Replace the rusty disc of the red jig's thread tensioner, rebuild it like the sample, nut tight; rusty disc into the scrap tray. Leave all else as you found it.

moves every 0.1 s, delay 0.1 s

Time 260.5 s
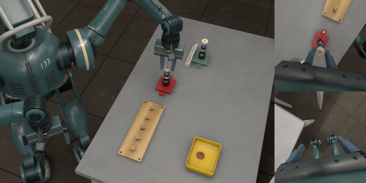C549 R424742392501600500408501461110e350700384 L528736481500600500401500514033e488683544

L500500501500446499500e500500500
L500500500500445500500e501502500
L500500500500445500500e499498499
L500500500500446500500e498496499
L500500500500446499500e500500500
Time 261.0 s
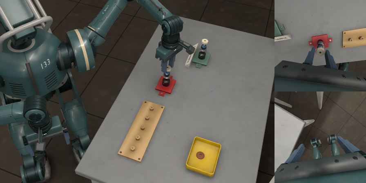C549 R424742392501600500408501461110e350700384 L529736481500600500438500421033e488683544

L500500500500445499500e502503501
L500500500500446500500e501501500
L500500500500445500500e500499499
L500500500500446499500e501501500
L500500500500446499500e501502501
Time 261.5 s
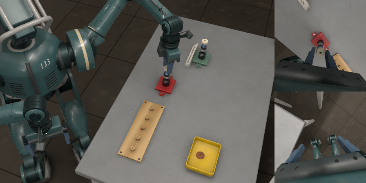C549 R424742392501600500408501461110e350700384 L529736481500600500537500407033e488683544

L500500500500445500500e500500500
L500500500500445500500e500499499
L500500500500445499500
L500500500500449499500
L500500500500469500500
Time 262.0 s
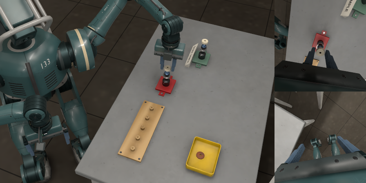C549 R424742392501600500408501461110e350700384 L529736481500600500599500485033e487681543

L500500500500490500500
hold
L500500500500500500467
L500500500
hold
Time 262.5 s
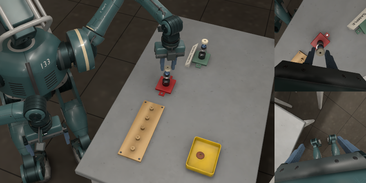C549 R424742392501600500408501461110e350700384 L529736481500600500599500513030e485678542

hold
L500500500500504500500
L500500500500523500500
L500500500500544501500
L499500500500553501500
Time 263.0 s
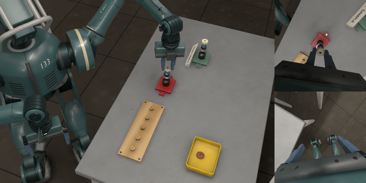C549 R424742392501600500408501461110e350700384 L529736481500600500600500498026e486680543

L499500500500554501500
L499500499500554501500
L499500499500555501500
L499500500500555502500
L499500500500555502500
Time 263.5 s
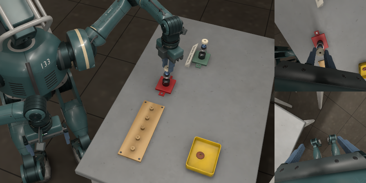C549 R424742392501600500408501461110e350700384 L529736481501600500550499413026e493693546

L499500500501555501500e505508499
L499500500501555501500e501501499
L499500500501554501500e500499499
L499500500501554501500e499497500
L499500501501554501500e500499500
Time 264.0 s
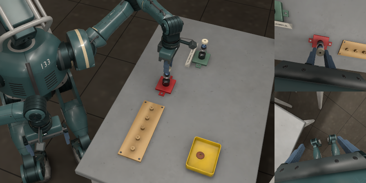C549 R424742392501600500408501461110e350700384 L529736481501600499450500413026e496697547

L499500501501554501500e499498500
L499500501501555501500e502502499
L499500501501555501500e501501500
L499500501500554501500e500500500
L500500501500554501500e500499499
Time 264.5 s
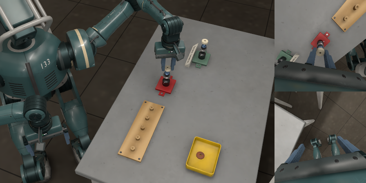C549 R424742392501600500408501461110e350700384 L529736481501600500400501500026e496697547

L500500501501555501500e499498500
L500500501501554501500e501500499
L500500501501554501500e500498499
L500500501500555501500e502502499
L500500501500555501500e501501499
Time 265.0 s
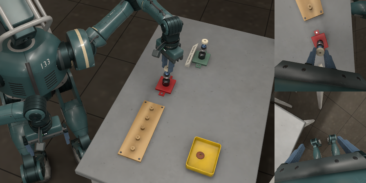C549 R424742392501600500408501461110e350700384 L528736481501600500449501586026e496697547

L500500500500556501500e501501499
L500500500500556500500e500500499
L500500500500556500500
L500500500500556500500e508513499
L500500500500552501500
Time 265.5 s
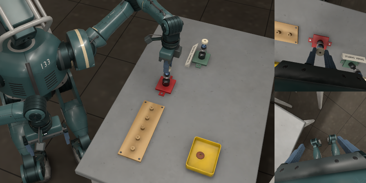C549 R424742392501600500408501461110e350700384 L528736481500600500548500588028e497699547

L499500500501532500500
L500500499500512500500
hold
hold
L500500499500501500510
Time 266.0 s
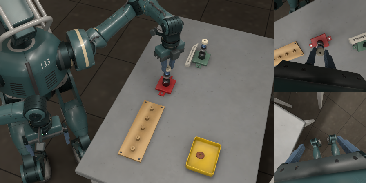C549 R424742392501600500408501461110e350700384 L529736481500600500584500555026e499703547

L500500499500501500507
hold
hold
L500500501500497500500
L500500501500481500500
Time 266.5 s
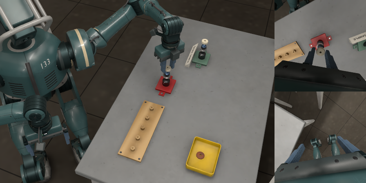C549 R424742392501600500408501461110e350700384 L529736481500600500584500554033e499703546

L500500500500464500500
L500500500500456499500e491483500
L500500500500455499500
L500500500500455500500
L500500500500458500500
